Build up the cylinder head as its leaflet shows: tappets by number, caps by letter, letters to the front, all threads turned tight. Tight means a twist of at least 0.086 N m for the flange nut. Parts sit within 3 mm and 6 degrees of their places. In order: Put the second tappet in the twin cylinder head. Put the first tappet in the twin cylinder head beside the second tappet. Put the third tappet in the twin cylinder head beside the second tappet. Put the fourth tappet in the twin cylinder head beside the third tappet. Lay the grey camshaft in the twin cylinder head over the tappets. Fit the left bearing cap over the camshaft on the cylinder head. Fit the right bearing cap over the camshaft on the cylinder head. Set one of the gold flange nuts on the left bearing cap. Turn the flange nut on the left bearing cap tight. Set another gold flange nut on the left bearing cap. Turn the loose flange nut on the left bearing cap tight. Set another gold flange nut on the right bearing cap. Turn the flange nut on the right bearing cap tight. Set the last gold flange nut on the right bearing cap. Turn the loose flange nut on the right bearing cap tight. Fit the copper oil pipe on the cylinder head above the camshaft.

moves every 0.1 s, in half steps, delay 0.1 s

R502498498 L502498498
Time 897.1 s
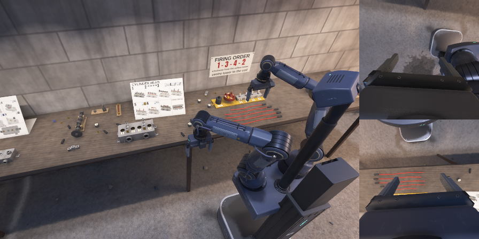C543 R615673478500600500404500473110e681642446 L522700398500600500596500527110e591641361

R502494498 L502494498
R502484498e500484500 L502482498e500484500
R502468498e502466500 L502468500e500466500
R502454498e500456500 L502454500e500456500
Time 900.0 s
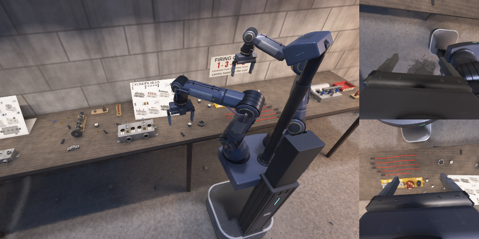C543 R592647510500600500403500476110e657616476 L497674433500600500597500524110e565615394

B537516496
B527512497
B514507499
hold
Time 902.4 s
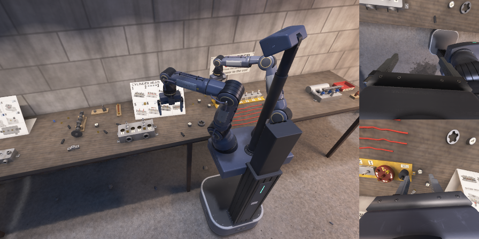C543 R567708556500600500410500457050e631632514 L485674450500600500597500523110e553615410

R481608546502490500500
R484604536502492500500
R491592523
R494582513500496502500e487548527
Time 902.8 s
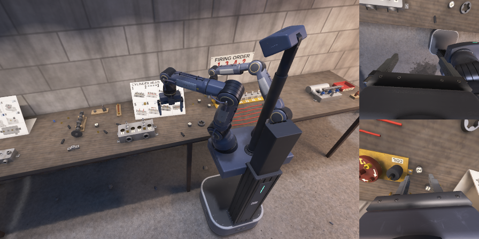C543 R562732566501600500413500451050e622646523 L485674450500600500597500523110e553615410

R498560504e491536521
R502540502e495522511
R502520498e496510504
Re498504502
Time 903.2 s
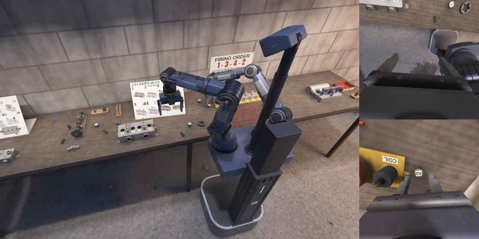C543 R561746568500600500414500449050e620654528 L485673450500600500597500523110e553614410

hold
hold
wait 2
R504496498
hold
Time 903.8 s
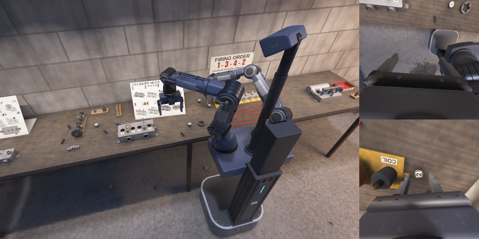C543 R561747568500600500414500449050e619654528 L485674450500600500597500523110e553615410

hold
R502498498
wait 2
R502508498
R502518500502500500500
R502530502
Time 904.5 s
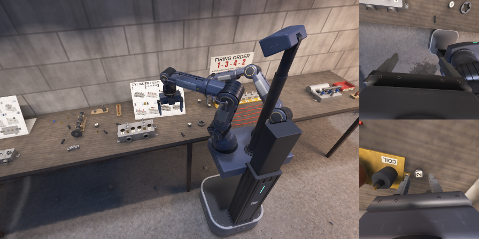C543 R561747568500600500414500449050e620654528 L485674450500600500597500523110e553614410

R502532500
R502530500
R502522498
R502512498
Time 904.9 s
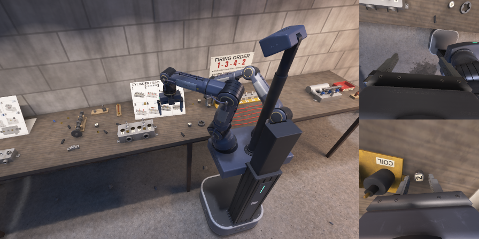C543 R561754568500600500414500449050e618657529 L485674450500600500597500523110e553615410

hold
hold
R502498500500500500460
R502498500500500500460
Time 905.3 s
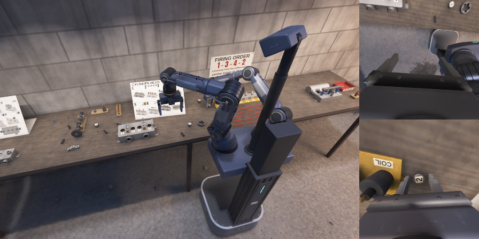C543 R561756568500600501414500450050e618658529 L485674450500600500597500523110e553615410

R502498498500500500460
hold
R502498498500500500460
R502498498500500500470
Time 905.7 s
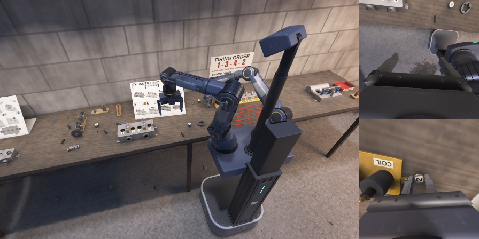C543 R561756568500600500414500450029e618658529 L485674450500600500597500523110e553615410

R502496498
R502484498
R502470500
R502462498
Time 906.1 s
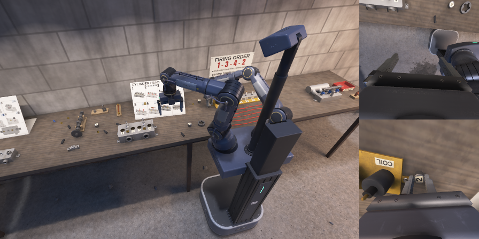C543 R561754568500600500414500450028e618658529 L485674450500600500597500523110e553615410

R502462498
R500476498
hold
hold
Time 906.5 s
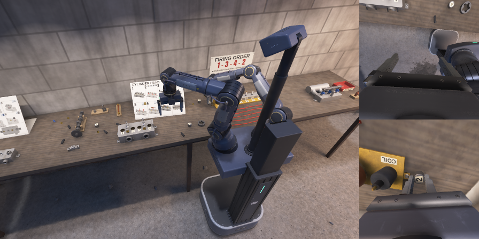C543 R561748568500600500414500450028e619654528 L485674450500600500597500523110e553615410

hold
R502484498 L509504511500496500460
R504464498 L515510526500492500460
R507436495500496500500 L524522551500484500460
R512414487500488500500 L533532576500478500500
